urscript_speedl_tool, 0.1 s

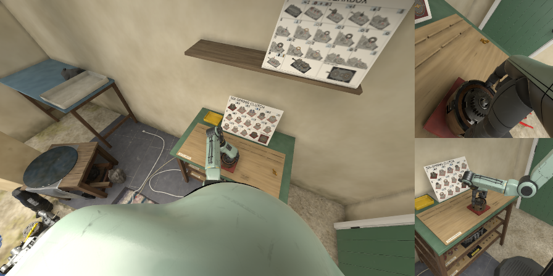R 157 872 467, 0 100 0, 90 0 -43, 65, tips 19 -1 149, 19 113 150, 8 54 76, -14 52 68. Base. Camera 966, 0 81 59, 100 0 0

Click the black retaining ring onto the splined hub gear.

speedl(in_tool([-0.002, -0.002, -0.005, 0.00, 0.00, 0.00]), a=5)
rq_move(142)
set_thumb([0.000, 0.000, 0.000])
set_index([0.000, 0.000, 0.000])
set_middle([0.000, 0.000, 0.000])
set_ring([0.000, 0.000, 0.000])
set_base([0.000, 0.000, 0.00])
